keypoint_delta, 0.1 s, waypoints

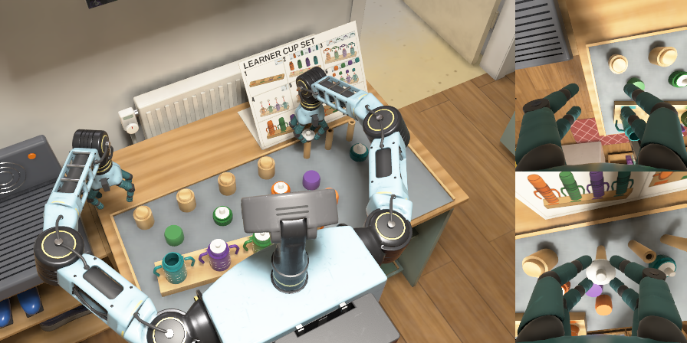R 121 1280 1077, 0 100 0, 96 0 28, 23, tips 19 -20 130, 19 19 130, -19 20 130, -19 -20 131. L -414 1191 798, 0 100 0, 96 0 28, 60, tips 19 38 131, 19 -38 131, -19 -38 131, -19 38 131. Base. Camera 1403, -2 81 59, 100 3 0

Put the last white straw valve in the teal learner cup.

R494412494513501503487501495t500503499i500493498m500494498r500507498 L500500500504500502496501498t500500500i500500500m500499500r500501500 B500500500
